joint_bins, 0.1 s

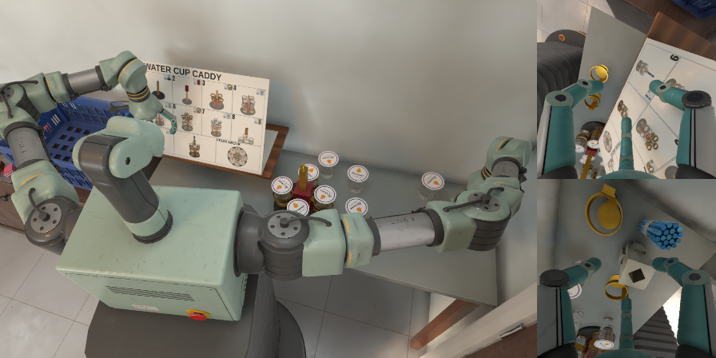R joints 76 79 -94 55 -106 87 -36, 366 -713 913, 0 0 -100, -97 26 0, 81, tips 0 -48 147, 42 25 147, -42 24 147. L joints 99 45 -99 106 -117 104 70, 485 228 1040, 0 0 -100, 73 68 0, 73, tips 0 45 147, 38 -22 146, -39 -22 147. Torso joints 428. Base. Camera -232 -266 1859, 56 13 -82, 12 -99 -7

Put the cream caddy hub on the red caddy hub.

123 127 128 128 132 121 131 146 128 128 128 128 128 128 128 128 128 128 128 128 128 128 128 128 132 128 128 128 128 128 128 128 128 128 128 128 128 128
